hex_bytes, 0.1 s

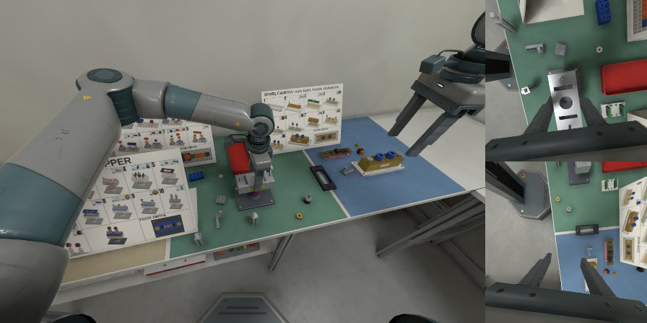R 439 301 364, 0 100 0, 4 0 100, 74. L 44 506 386, 0 100 0, -21 0 98, 58. Base. Head 0 46. Camera 606, 0 72 69, 100 0 0

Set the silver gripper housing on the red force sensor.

8008008008008008006CF7F4802819800800800A08800800800800800
